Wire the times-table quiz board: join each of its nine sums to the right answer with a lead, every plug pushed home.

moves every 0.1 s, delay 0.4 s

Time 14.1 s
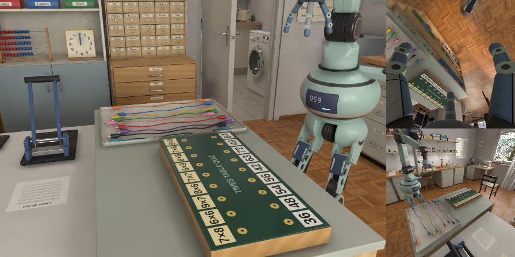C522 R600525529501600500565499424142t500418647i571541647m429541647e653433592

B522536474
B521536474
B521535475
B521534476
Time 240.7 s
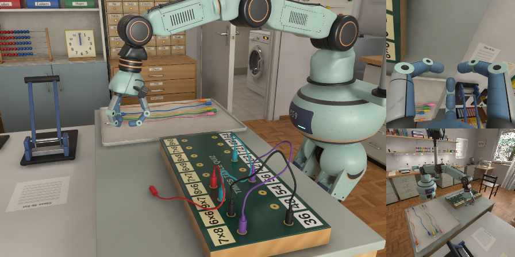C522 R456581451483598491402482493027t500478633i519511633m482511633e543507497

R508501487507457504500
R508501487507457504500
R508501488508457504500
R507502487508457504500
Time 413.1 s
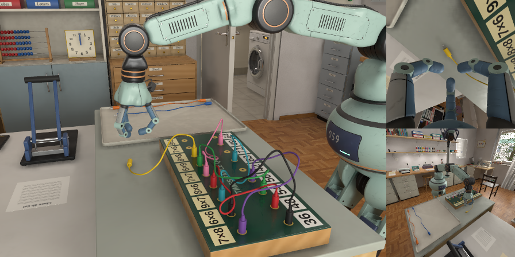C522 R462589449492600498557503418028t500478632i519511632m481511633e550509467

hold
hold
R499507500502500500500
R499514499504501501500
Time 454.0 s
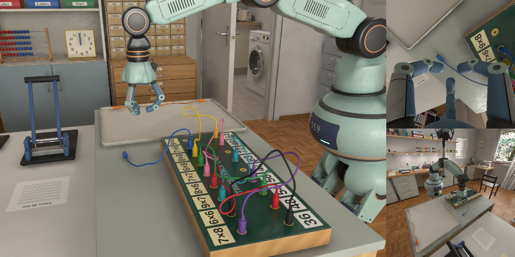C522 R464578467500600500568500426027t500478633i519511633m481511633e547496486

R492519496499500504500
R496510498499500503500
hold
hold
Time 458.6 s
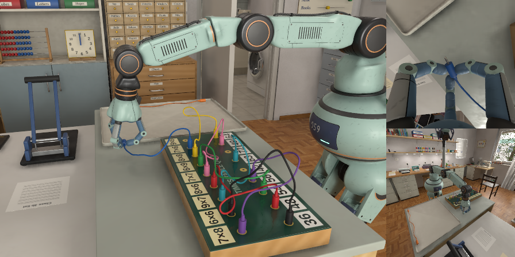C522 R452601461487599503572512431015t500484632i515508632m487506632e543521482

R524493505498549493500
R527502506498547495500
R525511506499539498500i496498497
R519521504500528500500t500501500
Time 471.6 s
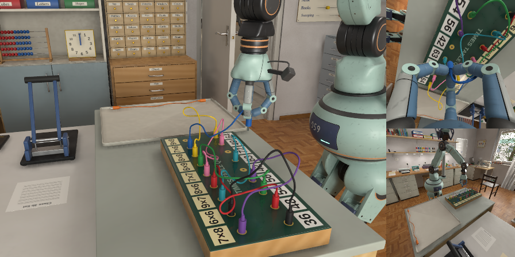C522 R536565426500600500403500475008t500487633i511506633m491506632e589451473

R494517499
R496509500
hold
R500500500
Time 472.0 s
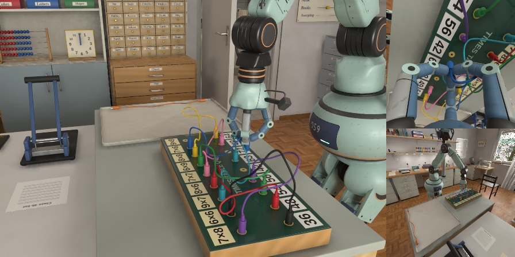C522 R536582425500600500403500475008t500487633i511506633m491506632e583458468

hold
hold
hold
hold
hold
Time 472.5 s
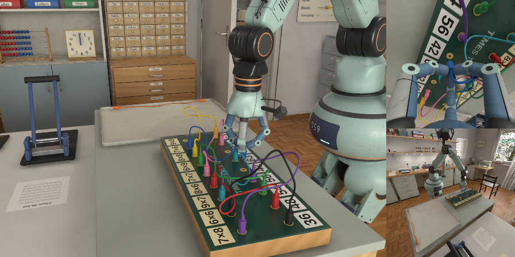C522 R534586425500600500403500475008t500487633i511506633m491506632e580460466

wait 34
R501504499
R503507498
R502508498
R500507499
R500504500
hold
hold
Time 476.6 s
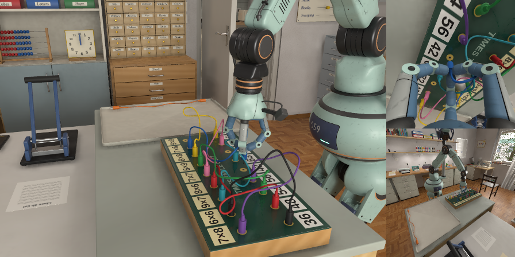C522 R535587425500600500403500475008t500487633i511506633m491506632e580461465

R500500500500500499500
hold
hold
hold
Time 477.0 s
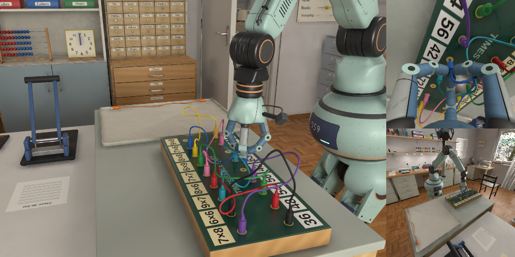C522 R535589425500600500403500475008t500487633i511506633m491506632e579462465

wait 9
R499502501
R499504501
R499505501
R499504500
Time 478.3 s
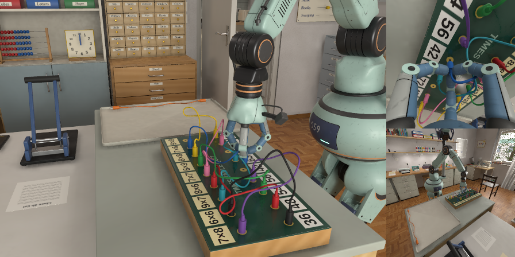C522 R535589425501600500403501475008t500487633i511506633m491506632e579462465

R499504500
R500504501
R501503501
R502502501
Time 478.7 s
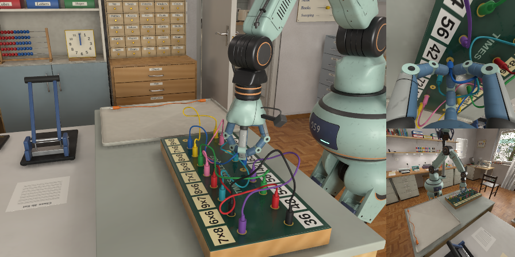C522 R535591425501600500403501475008t500487633i511506633m491506632e578463464

hold
hold
hold
hold
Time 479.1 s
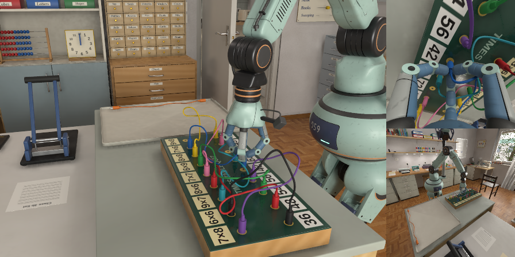C522 R535592425501600500403501475008t500487633i511506633m491506632e578464464

hold
hold
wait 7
R501504500
R501507500t500511492i485492488m515491488
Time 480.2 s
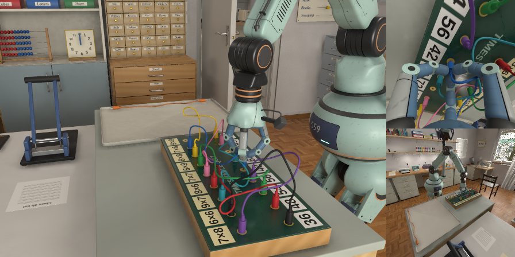C522 R535592425501600500403501475008t500488632i512505633m491505632e578464464

R500508500t500517487i479489480m521488480
R500509500i478488479m522487479
R500510500
R500511500t500517487
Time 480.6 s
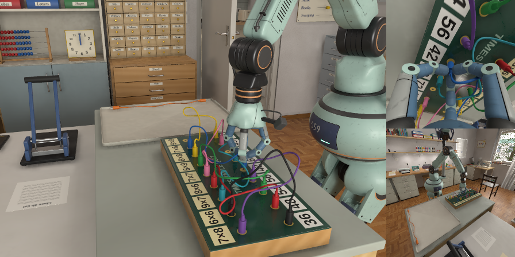C522 R535593425501600500403500475008t500487632i511506633m491506632e578464464

R500512500
R501512500
R501513500t500518486i477486477m523486477
R500512500t500519486i476486477m524485476
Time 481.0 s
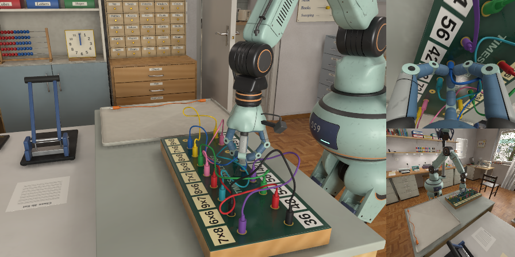C522 R535595425500600500403500475008t500488632i511507632m491506632e577465463

R500508500
R501504500
R501502500
R501500500
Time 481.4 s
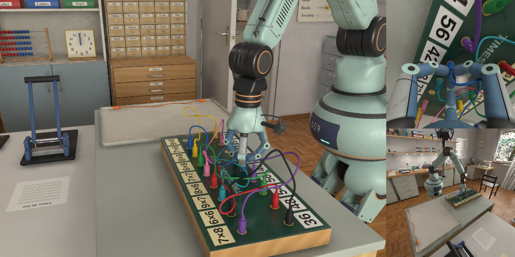C522 R535595425500600499403500475008t500488631i511507632m491506632e577465463

hold
R500500500t500518486i477486478m523486477
Rt500516487i479487480m522486479
Rt500516488i480487481m520487480
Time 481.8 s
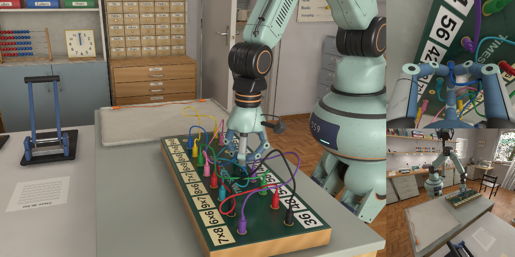C522 R535595425501600500403501475008t500488632i511507633m491507633e577465463

Rt500515489i480488483m520487482
Rt500510492i486491488m514491487
Rt500499497i498498495m501498495
Rt500491500i507503499m492504499
Rt500490501i508504500m490505500
R501499500t500491502i509505502m489506502
Rt500496500i505503501m491505501
Rt500499500i502501501m494503501
hold
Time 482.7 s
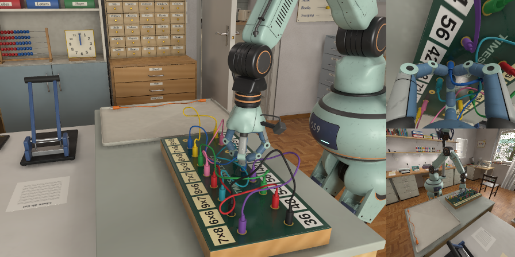C522 R535595425501600500403501475014t500484632i513507631m488507631e577465463

Ri499500500
R500498500
R500492500m501500500
R500483500m501499500
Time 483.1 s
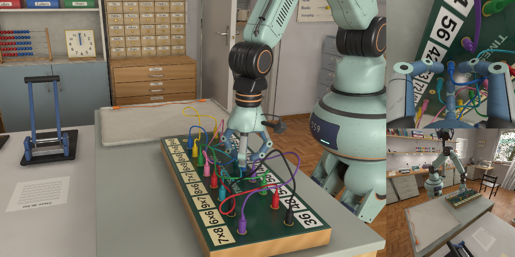C522 R535595425501600500403501475030t500478633i519511633m478512633e577465463

R500472500m502499500
R500462501m503498500
R500455503500499500500
R500451509500497500500
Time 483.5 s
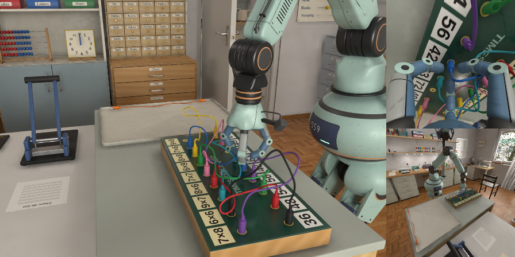C522 R535592425501600500403501475030t500478633i519511633m478513633e578464464

R498459529501495500500
R496470550501494500500
R494484564500494500500
R493495570500494500500
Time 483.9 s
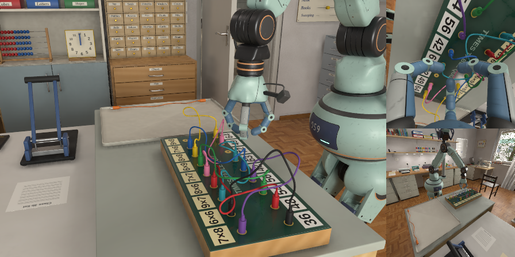C522 R535575426500600499403500474028t500478633i519511633m481511633e584456469

R493500571501494500500
R493501571502494500500
R493501573502493499500
R493500573501493500500
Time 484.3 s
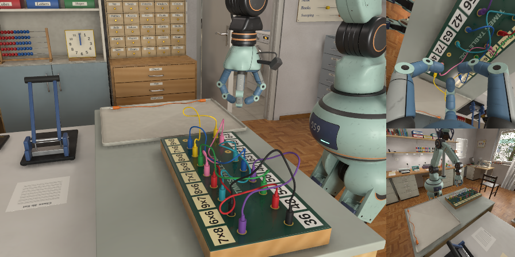C522 R533564449500600499406499465028t500478633i519511633m481511633e591446482

R493501573501494500500
R494501573501494500500
R493501573501494500500
R493500573502494500500
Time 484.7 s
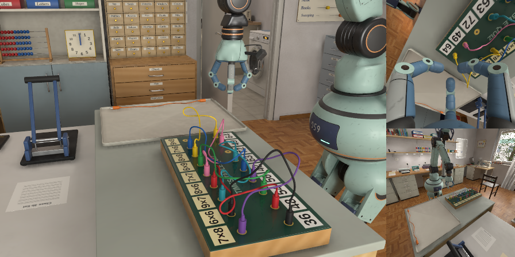C522 R529564480500600499410500456028t500478633i519511633m481511633e593443494

R493501573502494500500
R493501574501494500500
R492501574501494500500
R492501574502494500500
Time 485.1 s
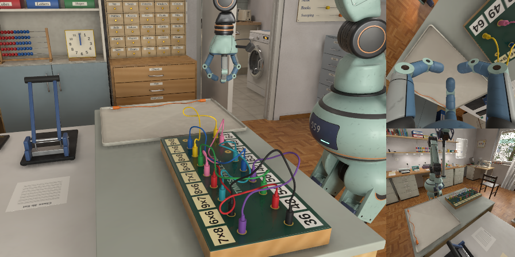C522 R526563511500600499414499448028t500478633i519511633m481511633e592443504

R493501573502494500500
R493501574501494500500
R492504573501494500500
R492508572501494500500
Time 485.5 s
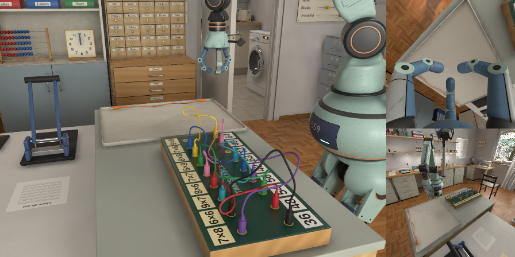C522 R523563543500600499420499441028t500478633i519511633m481511633e587446516

R494519563501495500500
R495531553501496500500
R495543539
R496550528
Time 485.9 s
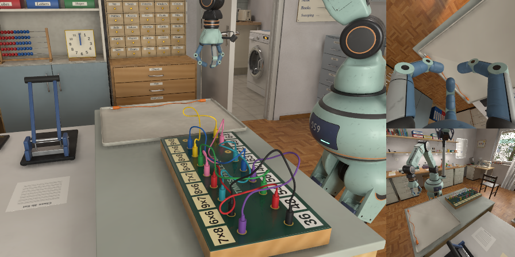C522 R520564575500600499425499433028t500478633i519511633m481511633e581453531

R497550520
R498544515
R498533509
R499523506
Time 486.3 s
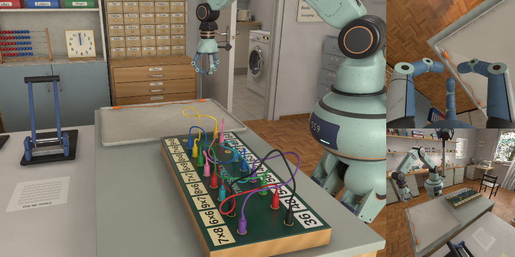C522 R517579595500600499429499430028t500478633i519511633m481511633e574467546

R499511503
R500504501
hold
hold
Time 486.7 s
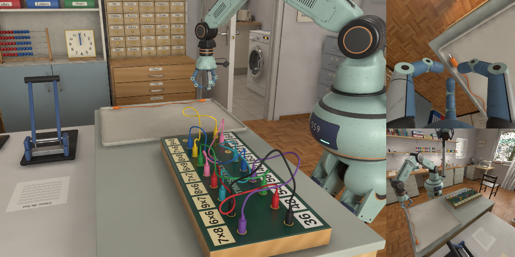C522 R517596601500600499429500430028t500478633i519511633m481511633e569480554

R495506498501500498500
R491513497501500496500
R489517497501500495500
R490517498502500496500
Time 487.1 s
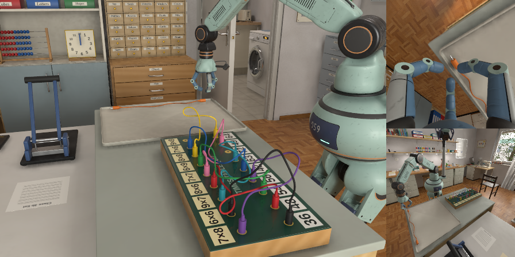C522 R517597602500600500429500430028t500478633i519511633m481511633e568481555

R493517498502500497500
R497515499501500497500
R500512500
R500509500
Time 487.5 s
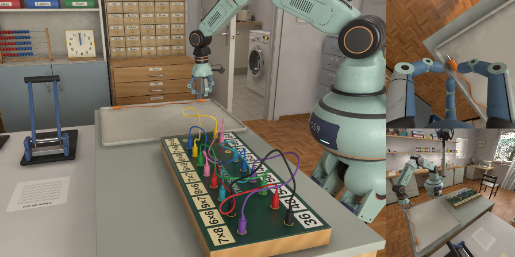C522 R513603601506600501429505430028t500478633i519511633m481511633e564487554

Rm499501502
hold
Rm498502504
R502506499m497502505
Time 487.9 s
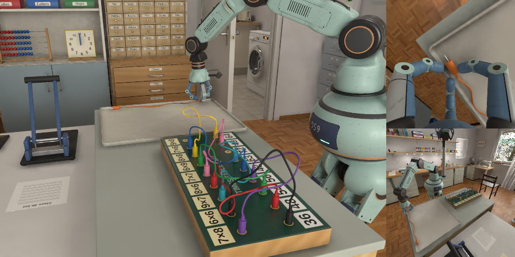C522 R512608600509600503429508430026t500478633i519511633m483510630e561493555

R502505499
R502497499499500500500m496502506
R502487499m496503506
R501482499499498501500
R501482498499495502500m501500499
R501488499499484502500m502499498
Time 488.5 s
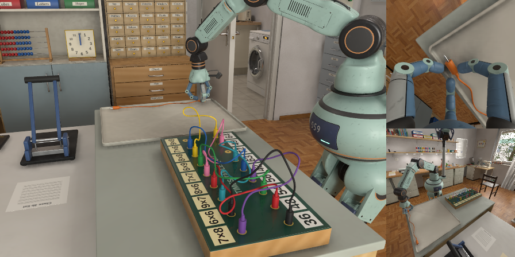C522 R512608600508600503429508430026t500478633i519511633m482510630e561493555

R501493499499472501500m502499497
R501496498499467501500m501499498
R501496498499467501500
R501496498499467501500
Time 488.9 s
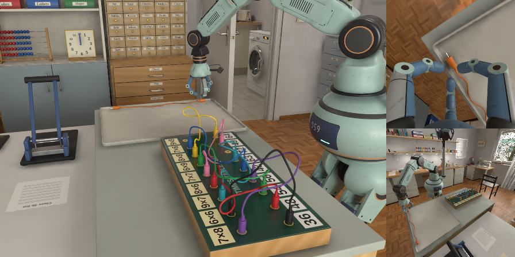C522 R512601600505600502434505425029t500478633i519511633m480512635e563488553

R501496498498467501500
R501496498498467501500
R500496498498468501500
R500498499499480500500
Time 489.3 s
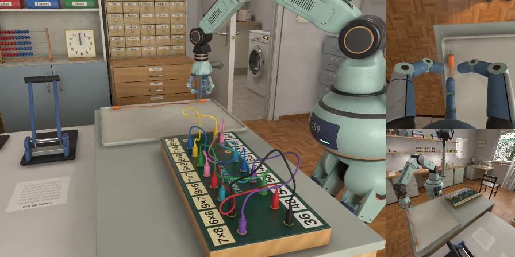C522 R512599599502600503477503403028t500478633i519511633m481511632e565484553

hold
hold
hold
R500507500500500498500
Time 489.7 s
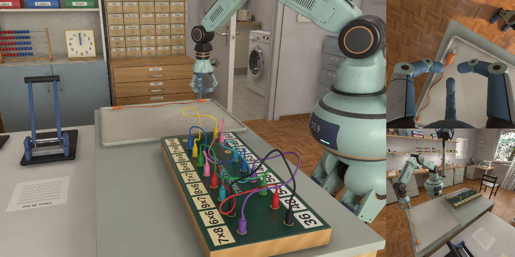C522 R513597598500600500523500403028t500478633i519511633m481511632e566482552

R500514499501499496500
R500518499501498495500
R501518500501498496500
R500517501501499497500
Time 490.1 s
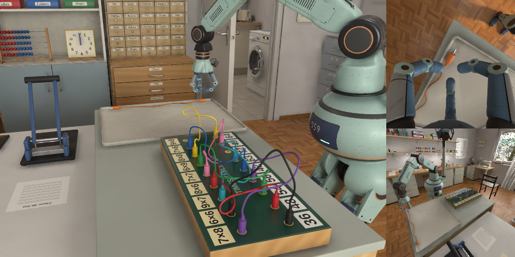C522 R513598598500600500525500403028t500478633i519511633m481511632e566482553

R500514500501500497500
R500511500
R500508500
R500507499
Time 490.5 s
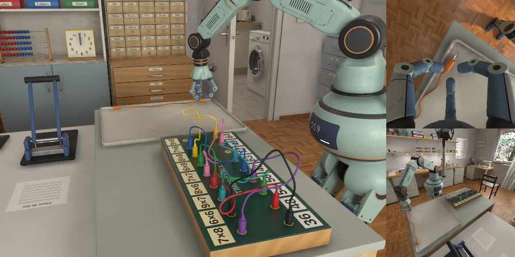C522 R513605598507600502528500404028t500478633i519511633m481511632e563488553

hold
Rt500498503
Rt500498504
R500504498
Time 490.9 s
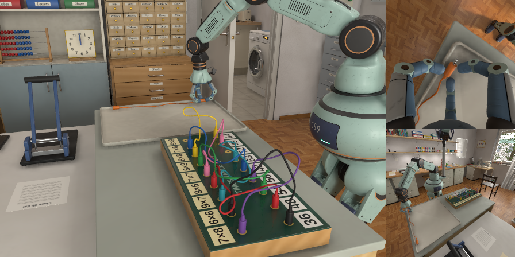C522 R513608599508600503528501404026t500480630i519511633m481511632e561492554

R501496498499500500500t500497505
R501487498498500501500t500497505
R500482500498501502500
R500482501499505502500t500501499
R500488501500516502500t500502498
R499493501500528502500
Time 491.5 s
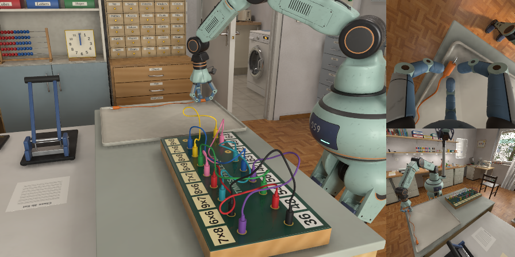C522 R513607598508600503527501404027t500479633i519511633m481511632e562491553

R499496502499533502500
R499496502500533502500t500500499
R500496502500533502500
R499496502501533502500
